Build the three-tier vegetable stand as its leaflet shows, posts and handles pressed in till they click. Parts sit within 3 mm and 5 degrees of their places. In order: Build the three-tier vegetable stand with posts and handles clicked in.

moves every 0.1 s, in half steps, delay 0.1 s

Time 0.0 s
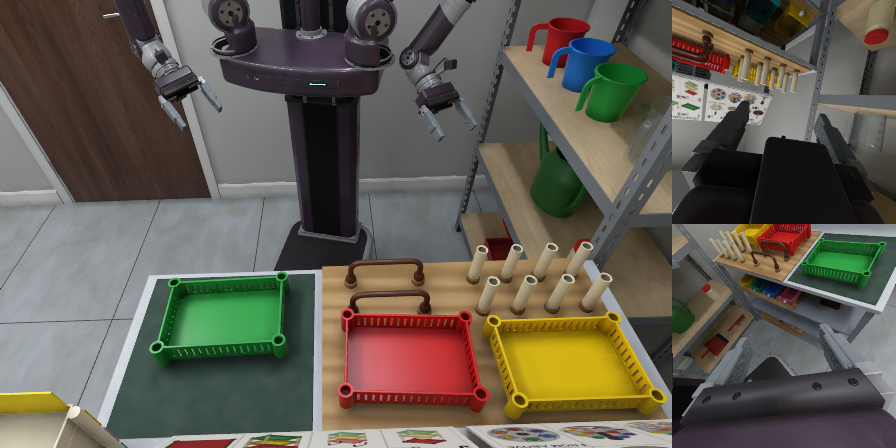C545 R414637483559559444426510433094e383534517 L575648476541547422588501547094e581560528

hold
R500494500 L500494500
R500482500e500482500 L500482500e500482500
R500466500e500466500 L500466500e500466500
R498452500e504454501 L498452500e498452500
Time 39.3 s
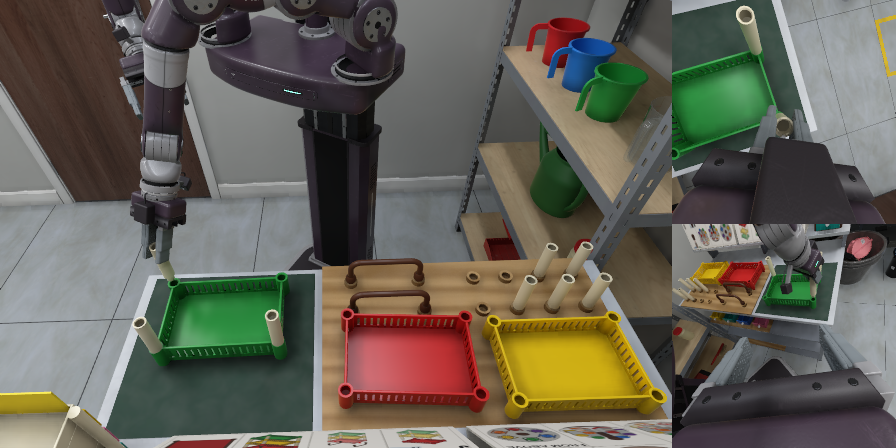C545 R401618461539559429409510459094e383515504 L404659385478588457410498543023e445545425

L502514502
L502516502
L502518502
L502520500
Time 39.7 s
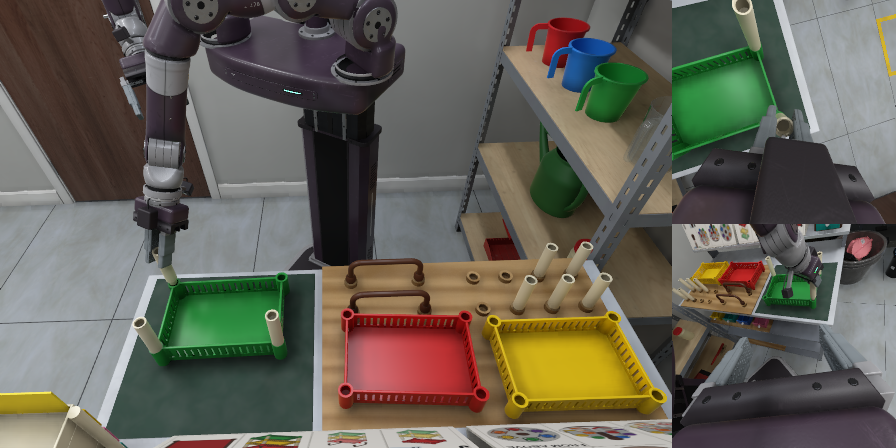C545 R401618461539559429409510459094e383515504 L404662385478588457410498543023e445549424

L502520500
L502520500
L504518502
L502520502
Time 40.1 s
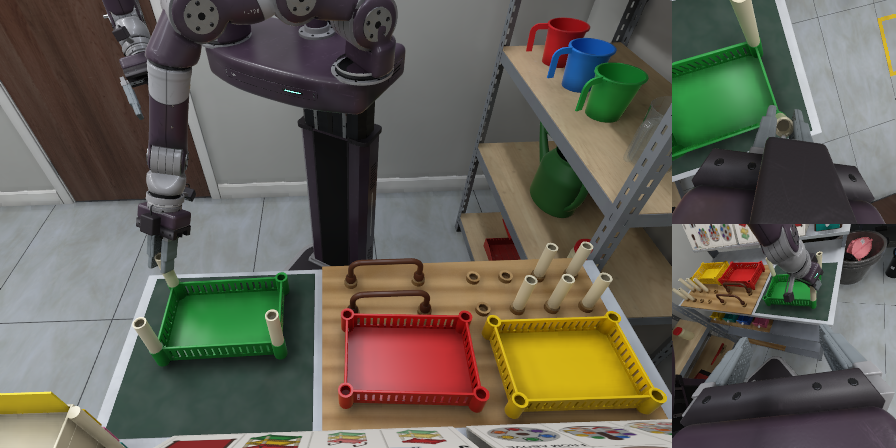C545 R402617461539558429409510459094e383515504 L404666385478587457410498543023e444552424

L502524500
L504516500
L504508500
L504500500
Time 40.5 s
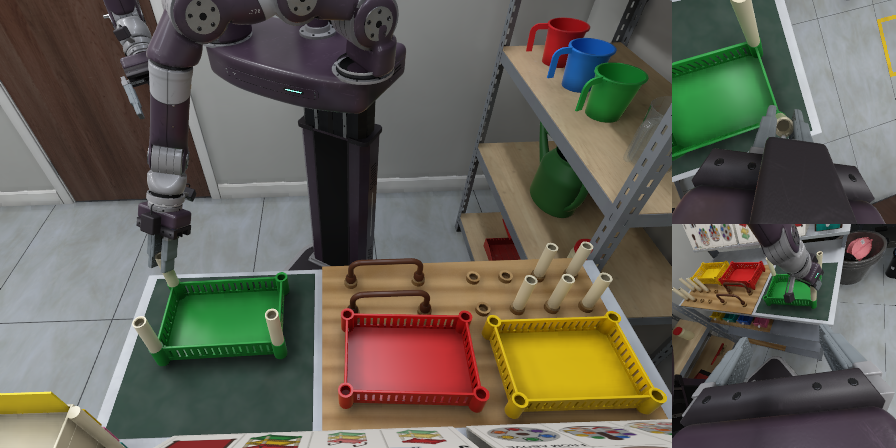C545 R402618461539558429409510459094e383515503 L404666385478587456410499543023e444553424

L504492500
L504490502
hold
L504496502
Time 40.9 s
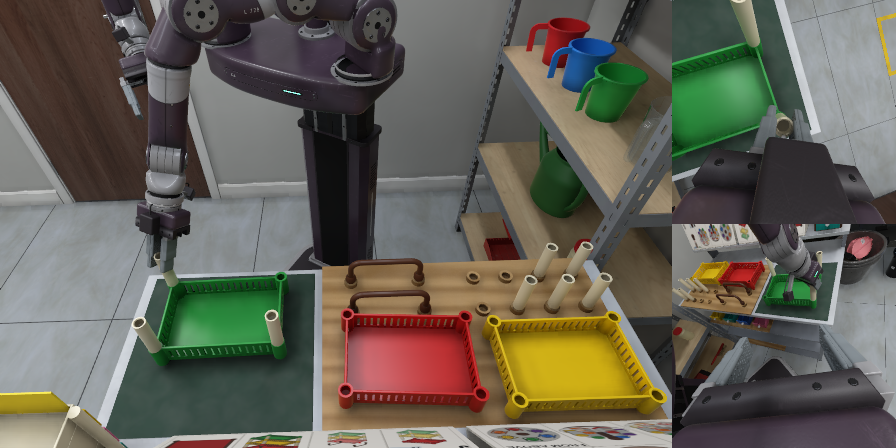C545 R401618461539559429409510459094e383515503 L404665385478588458410498543023e444552424

hold
hold
L504508502
L504518502
L504520502
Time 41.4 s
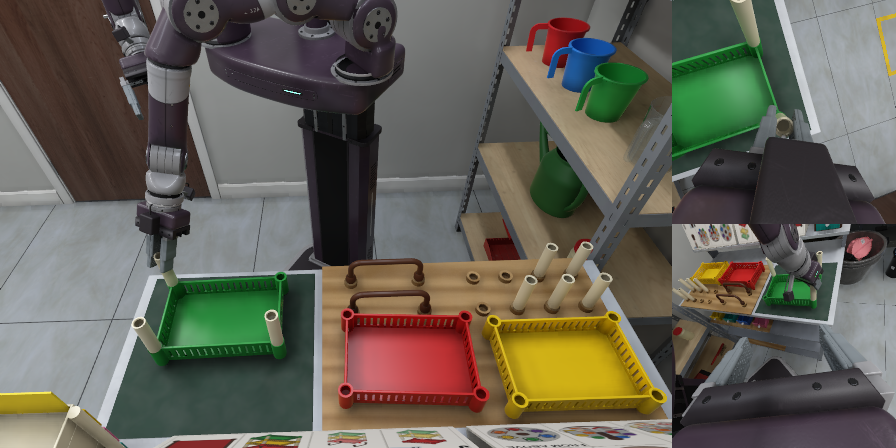C545 R401618461539559429409510459094e383515504 L404666385478588457410498543023e444552424

L504522502
L504516502
L504506500502500500523
L504502500
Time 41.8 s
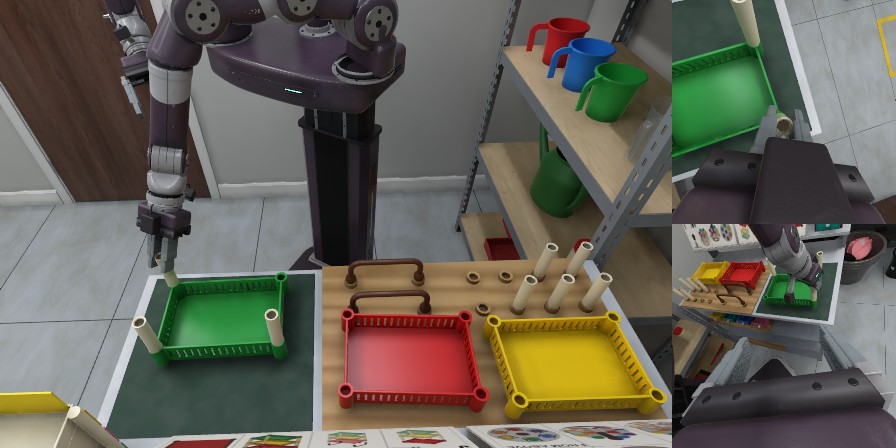C545 R402618462539558429409510459094e383515503 L404666385478587456410499543023e444553424

L504500502
L502494502
hold
L502496502
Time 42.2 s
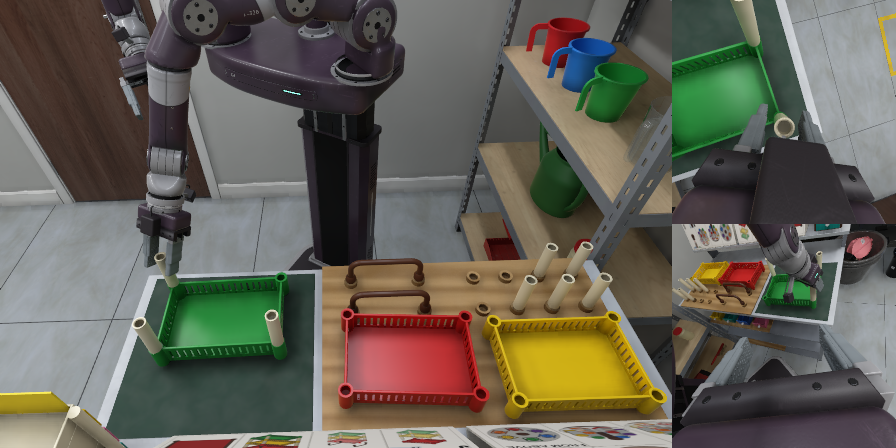C545 R401618461539559429409510459094e383515504 L404666385478587457410499543046e444553424

hold
hold
hold
hold
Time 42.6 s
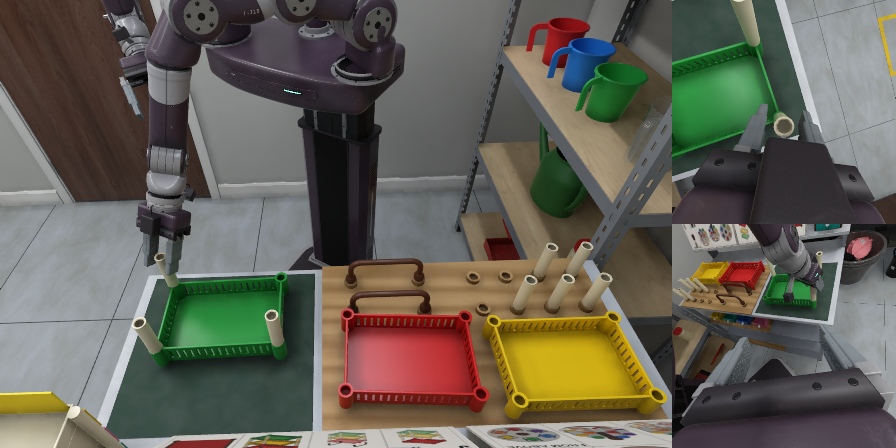C545 R401618461539559429409510459094e383515504 L404666385478587457410499543046e444552424

L509480509
L516462516
L532450514500498500500
L549448504500494500500
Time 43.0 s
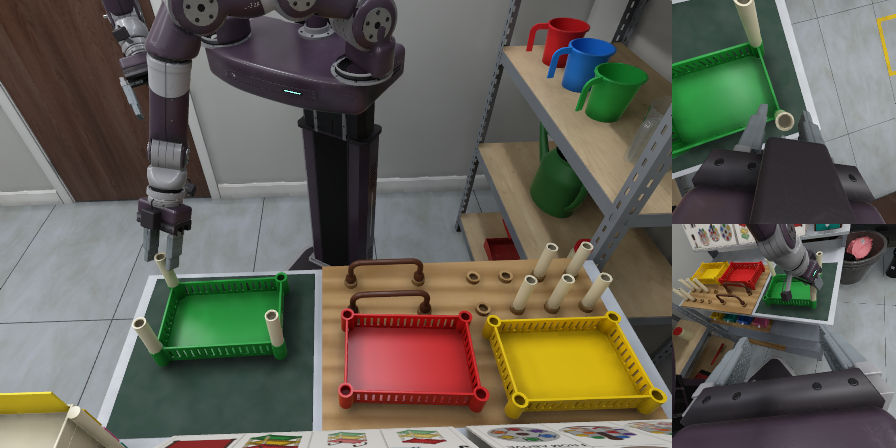C545 R401618461539558429409510459094e383515504 L406662387478587457410498543046e445548425

L573464486500488500500
L595484467500484500500
L606496460500480500500
L608500459500476500500
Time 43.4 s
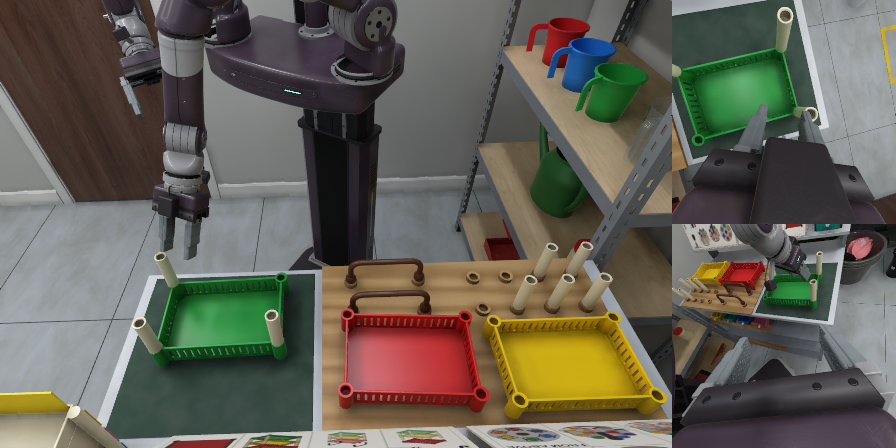C545 R401618461539558429409510459094e383515503 L419654384481587455407498536046e452539423

L610502461500474498500
L611502465500474498500
L611502469500470500500
L613502471500468500500
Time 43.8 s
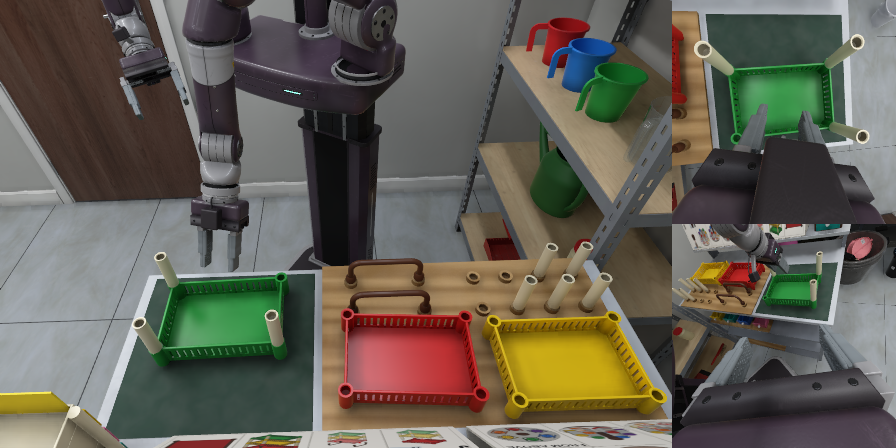C545 R401618461539558429409510459094e383515504 L442655375489588453402498519046e462537415

L616504473500466498500
L616504475500464498500
L616502479502464498500
L617502482500462500500
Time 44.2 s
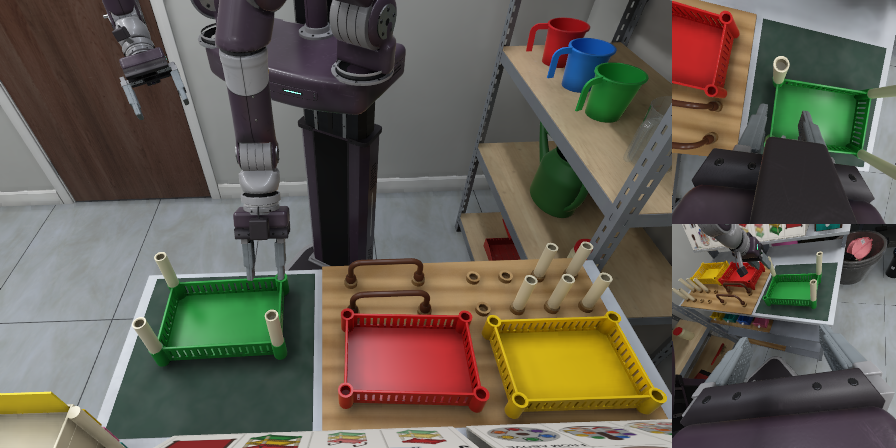C545 R401618461539558429409510459094e383515504 L466656369501588452400498495046e473537407

L615502487500462500500
L616502491500462498500
L614504491500462498500
L612504493500460498500
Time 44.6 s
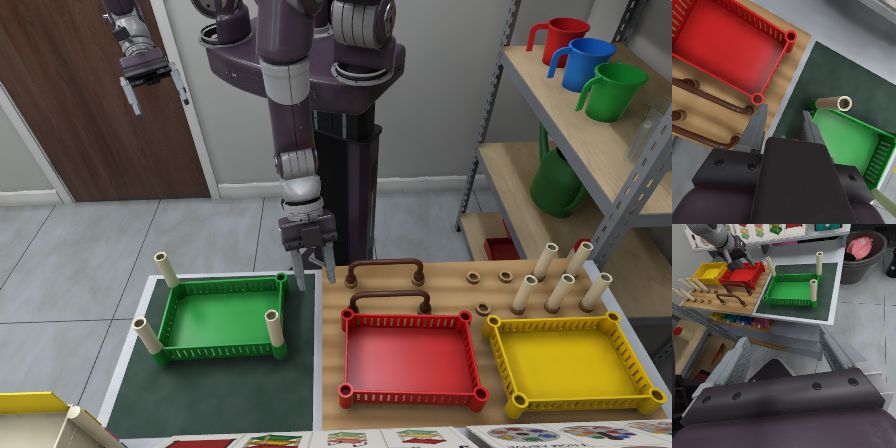C545 R402618461539558429409510459094e383515504 L490656365513588455405498468046e486536400

L615506499500460498500
L615506503500462498500
L615506505502462498500
L616508507502462498500
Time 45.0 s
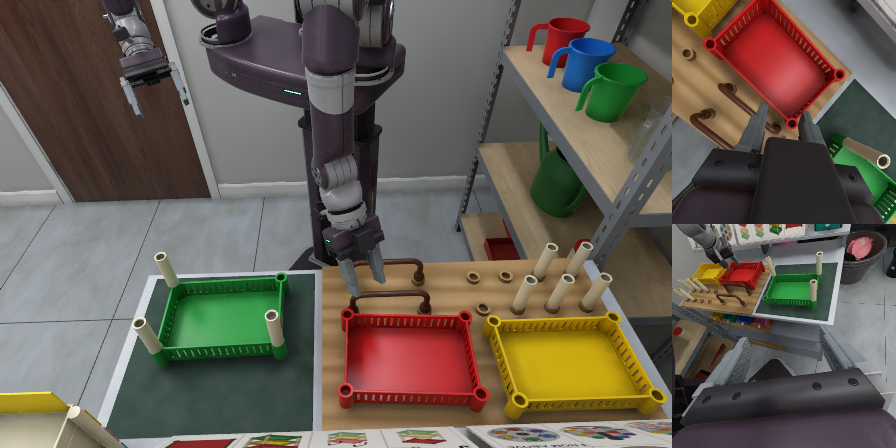C545 R402618461539559429409510459094e383515504 L514658364525588460418498443046e501538395

L614508509500464498500
L614508511500466498500
L614508515500466498500
L613510519500468500500
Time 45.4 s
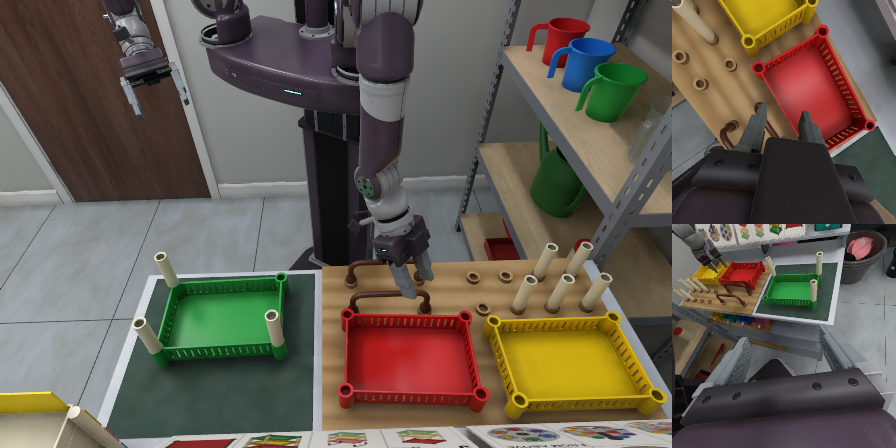C545 R402618461539559429409510459094e383515504 L538660365534589469435499424046e517540393

L611510521500470500500
L611510523500472498500
L612510525502474498500
L608510526502476498500
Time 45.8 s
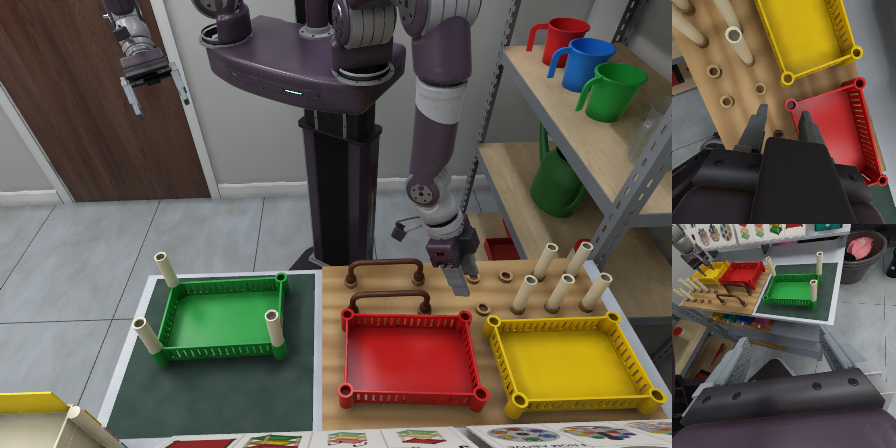C545 R402618461539559429409510459094e383515504 L559662368539589476451499413046e534543394

L606510528500478498500
L598510527500482498500
L579508523500488498500
L554504518500492498500
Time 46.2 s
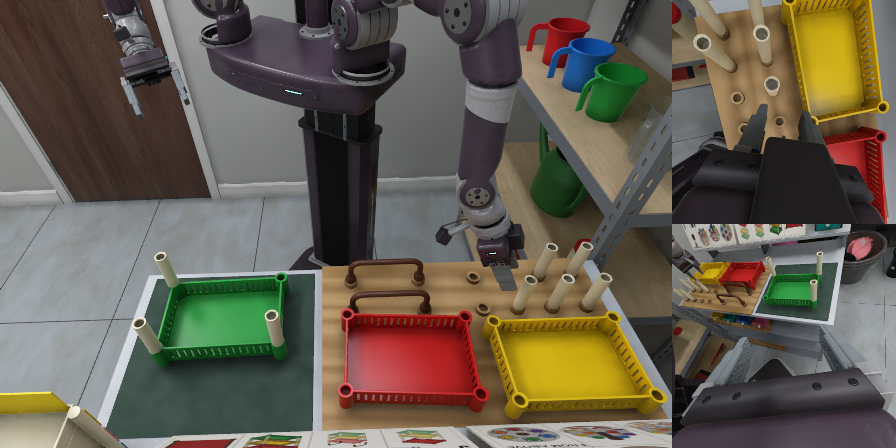C545 R402617461539559429409510459094e383515504 L584665374543589484467499405046e549546398

L527502511
L509498505
hold
hold
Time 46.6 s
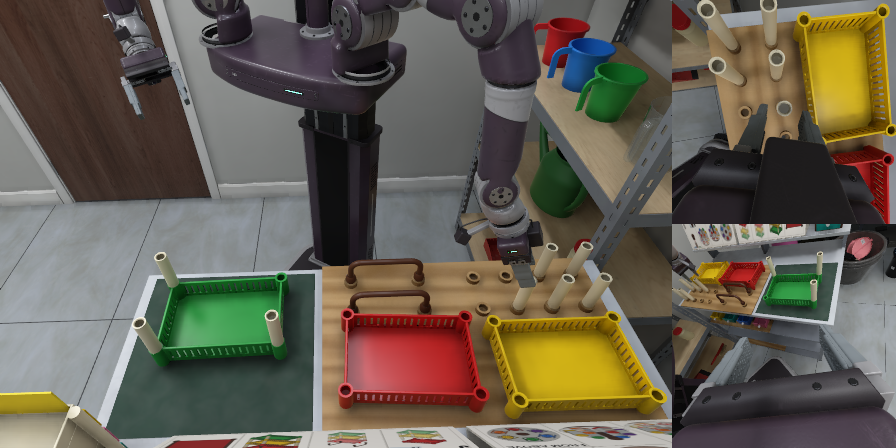C545 R402617461538559429409510459094e383515504 L592666376544589486471499404046e554548400

hold
hold
L498498500
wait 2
L498498502
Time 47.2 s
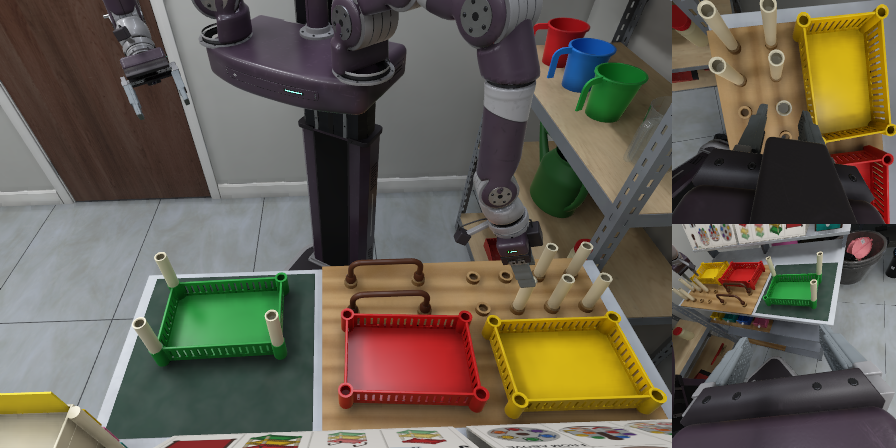C545 R402618461538559429409510459094e383515503 L591666376544589486471500404046e554548400

hold
hold
L504510500
L510524497
L516534496
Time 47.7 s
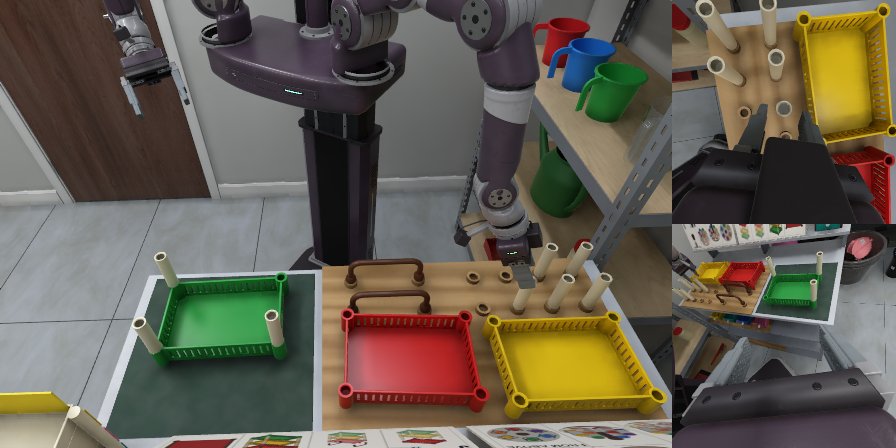C545 R402618461538559429409510459094e383515503 L592668376544589486471500404046e554549400

L520536496
L518532496
L514524498500500500460
L506512499500500500460
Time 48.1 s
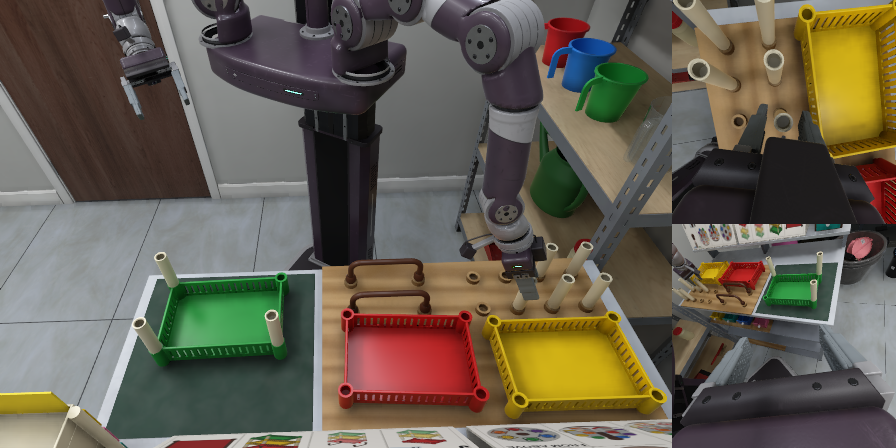C545 R402617461538559429409510459094e383515504 L596675374544589486471500404046e557557399

L502504500498500500460
L498500500498500500478
hold
hold
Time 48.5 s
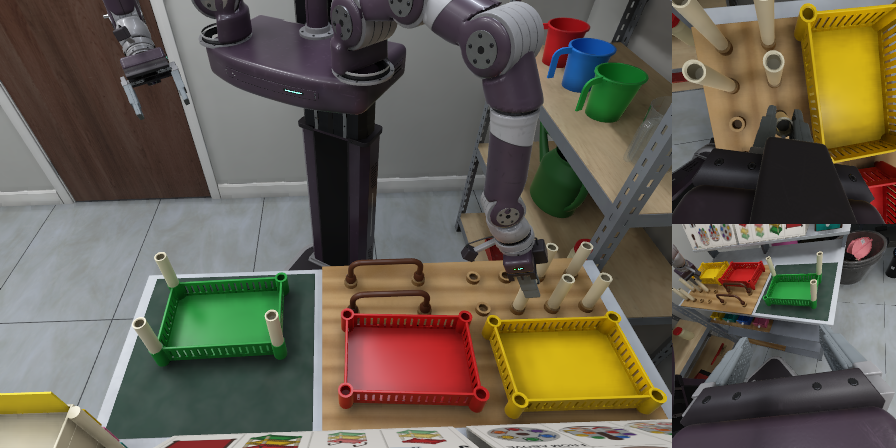C545 R402618461538559429409510459094e383515503 L596676374544589486471499404023e558559399

L500500502
hold
hold
L498480502
L494458501
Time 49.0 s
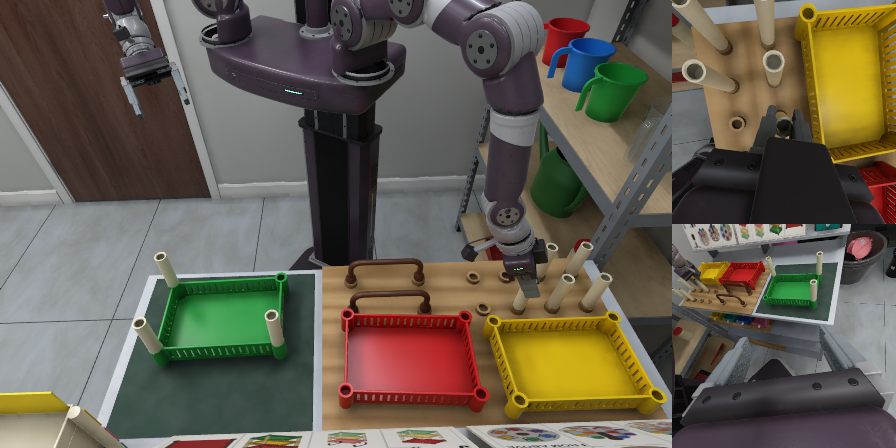C545 R402618461538559429409510459094e383515503 L596676374544589486471499404023e558559399

L481442494500504500500
L461440490502508500500
L434452484502512500500
L409464476500520500500
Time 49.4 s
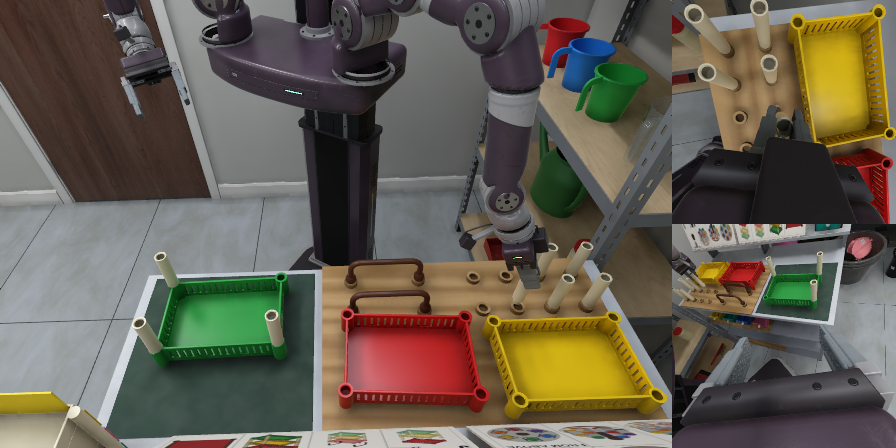C545 R402617461538559429409510459094e383515503 L592666373544589485468499405023e554549399

L397472476500526500500
L391476478500530502500
L391476482500532502500
L392476486500536502500
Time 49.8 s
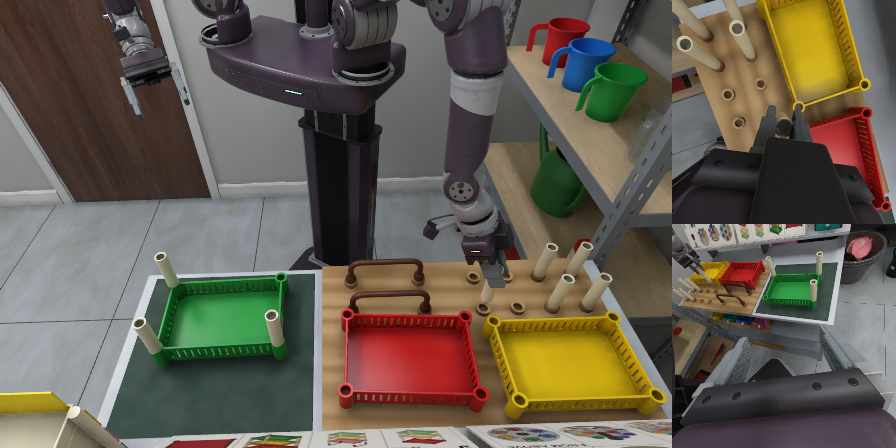C545 R402618461538559429409510459094e383515503 L571660368541589478452500412023e540541396

L392478490498538502500
L395480496498538500500
Re502500500 L397482500500538500500e439480499
L400486502500538502500
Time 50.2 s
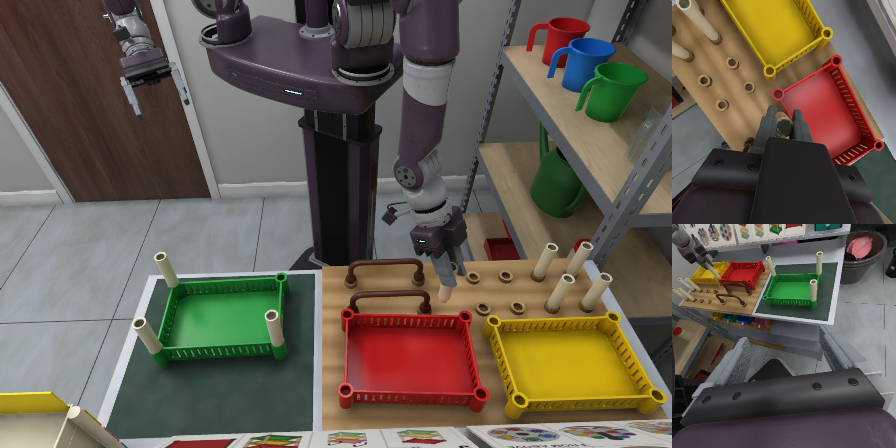C545 R402618461538559429409510459094e383515503 L548655366534588467431500428023e526536397

L400490506500540502500
L400490507500540502500
L399490514500538502500
L397492518500538502500
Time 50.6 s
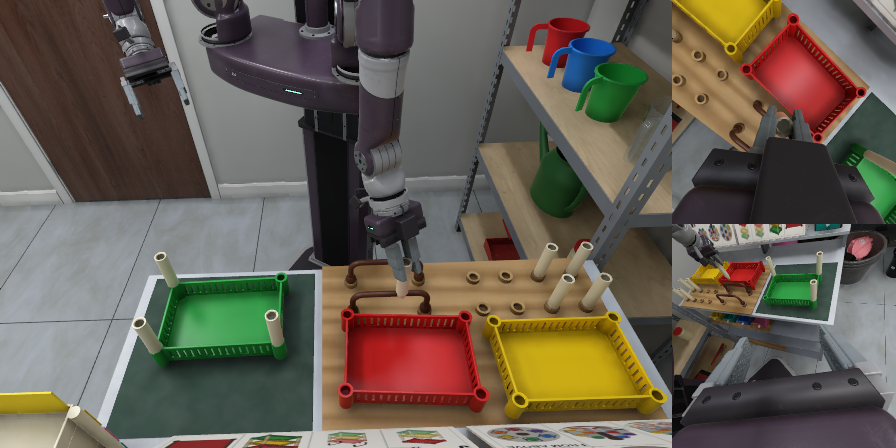C545 R402618461539559429409510459094e383515503 L527653367523588460413500450023e513532397

L396496522500538502500
L392500527500538502500
L393506529500536502500
L391512533500536502500
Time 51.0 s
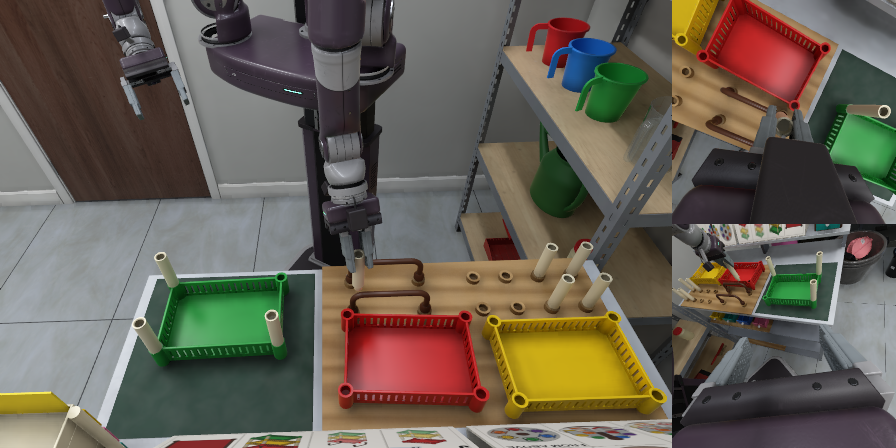C545 R402618461538559429409510459094e384515503 L504652371512589455403500475023e498531401

L394514538500532502500
L396516542500528502500
L400516542500526502500
L406514541500522504500
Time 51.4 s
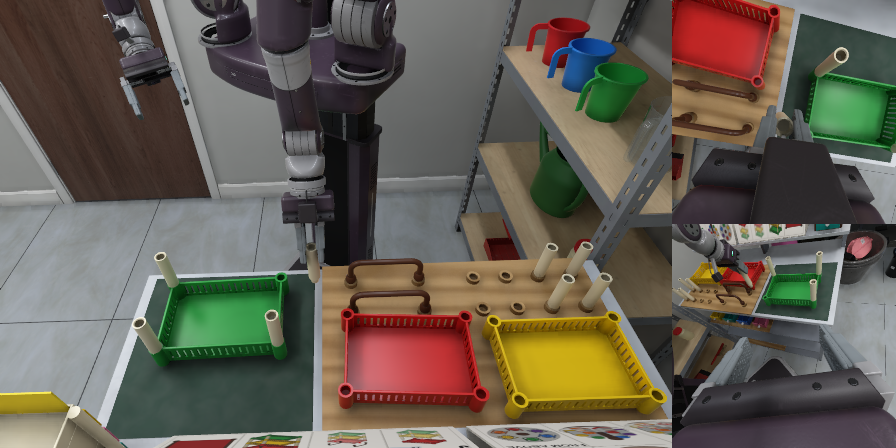C545 R402618461538559429409510459094e384515503 L482655379502589454400501498023e481534407

L426510537500516504500
L449508526500510502500
L473504513
L493500505
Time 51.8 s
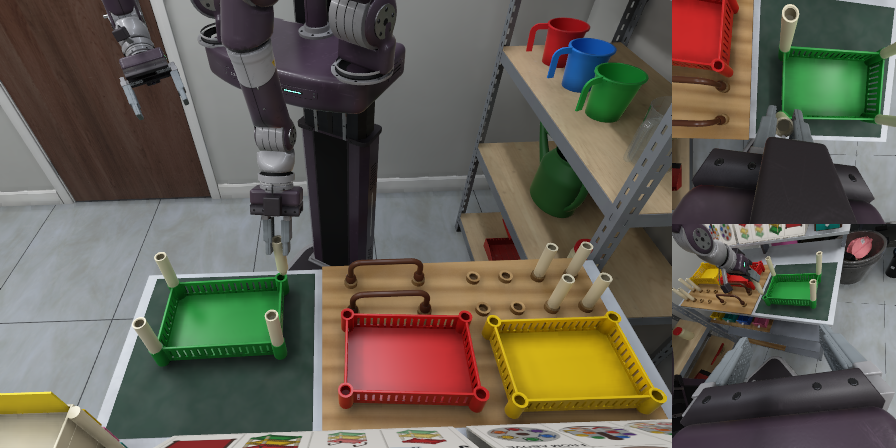C545 R401618461539559429409510459094e384515503 L465658387495588454400500510023e469537414

hold
hold
hold
hold
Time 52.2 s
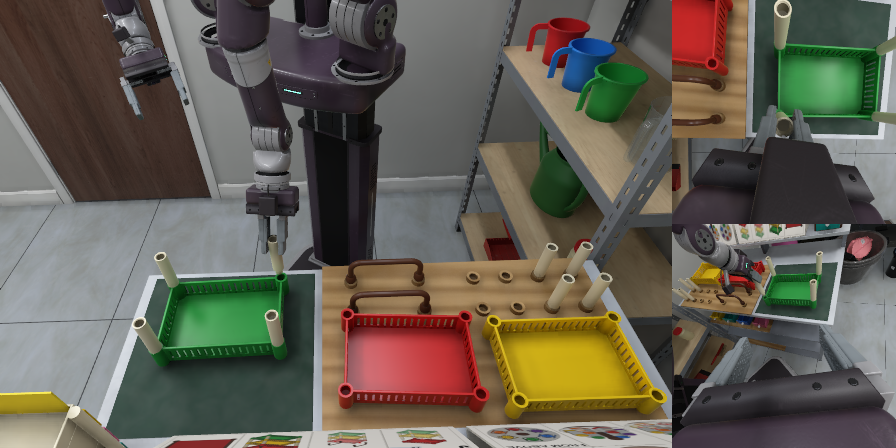C545 R401618461539559429409510459094e383515504 L464658387495589454401499510023e468537415

hold
L504500502
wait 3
L502502500
L502508498
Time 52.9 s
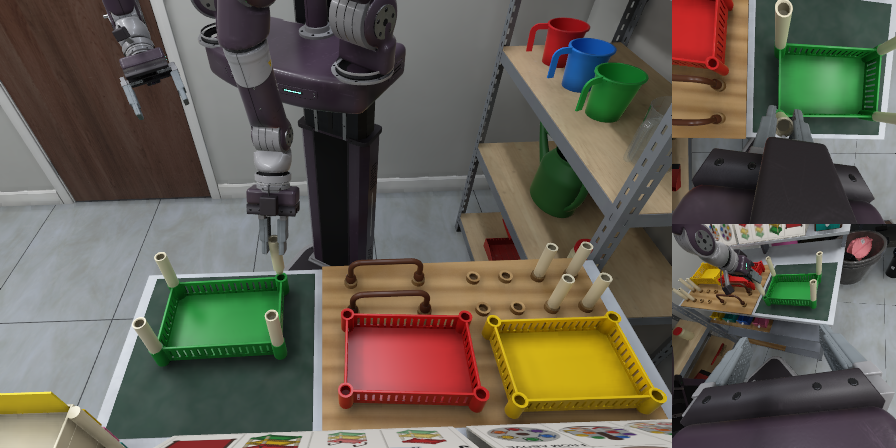C545 R401618461539559429409510459094e383515504 L464658387495589454401499510023e468537415

L502514500
L502516500
L502518502
L502518502
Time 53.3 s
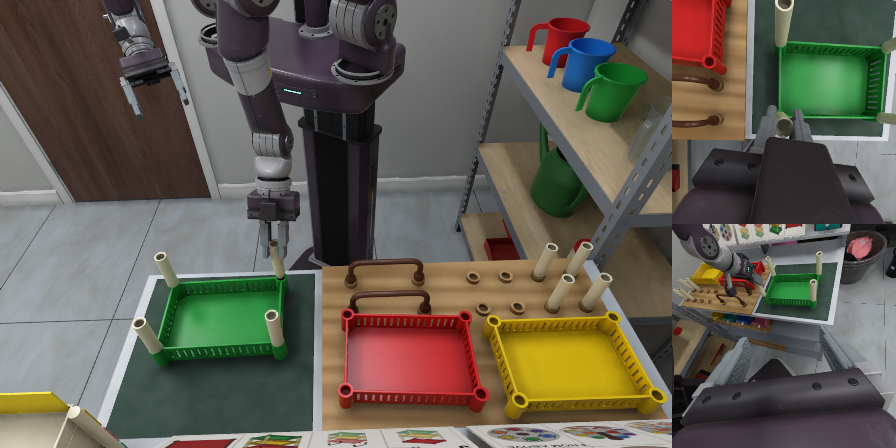C545 R401618461539559429409510459094e383515504 L464662387495589454401500510023e467540414

L502518502
L502520500
L502520500
L502520502
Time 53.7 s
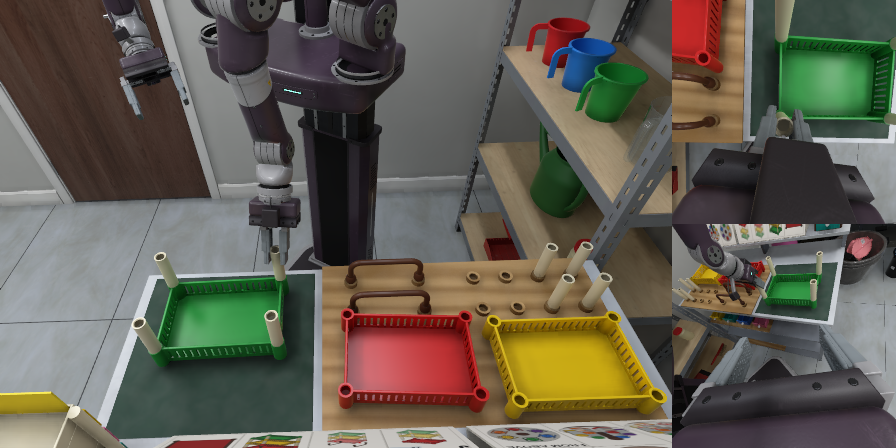C545 R401618461539559429409510459094e383515504 L464666387495588454401499510023e466545413

L502520502
L502524500
L502516500
L504508498
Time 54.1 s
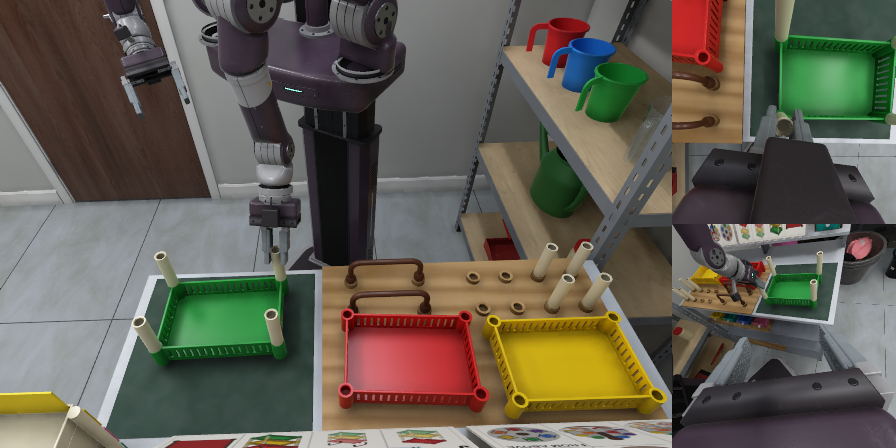C545 R402618462538558428409510459094e383515503 L464666387495588453401500510023e465546413

L504498498
L502492500
L502490502
hold
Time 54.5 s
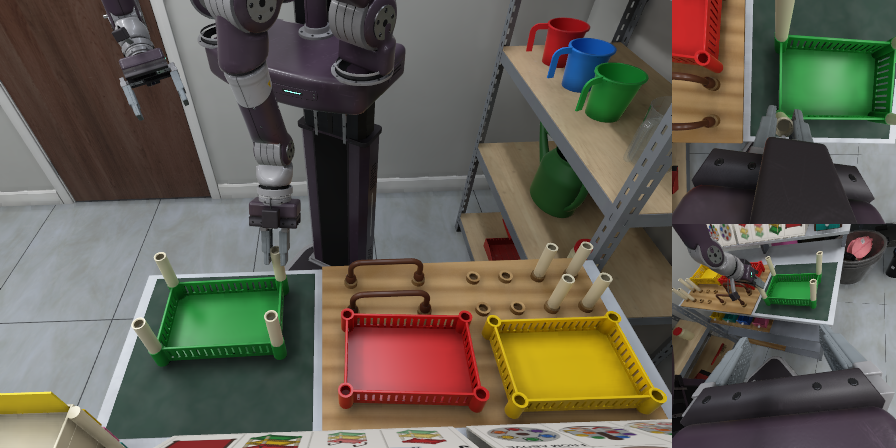C545 R401618461539559429409510459094e384515504 L464666387495589454401500510023e466545413

hold
hold
L502508500
L502518500
